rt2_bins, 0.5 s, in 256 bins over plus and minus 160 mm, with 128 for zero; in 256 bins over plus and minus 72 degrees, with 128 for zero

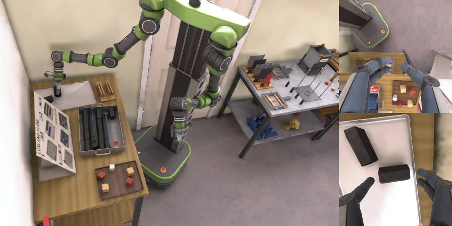R 444 -689 70, 10 -22 -97, -59 -80 12, 92, tips 0 -55 146, 12 54 147, -12 54 146. L 340 221 201, 0 0 -100, 64 77 0, 21, tips 0 20 146, 12 -18 146, -12 -19 147. Base. Camera 1219 543 1484, -60 -27 -76, -56 81 16

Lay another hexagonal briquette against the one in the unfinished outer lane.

0 128 127 109 128 128 128 67 128 128 128 128 128 128 128 128 128 128 128 128 128 128 128 213 128 128 128 128 128 128 128 128 128 128 128 128
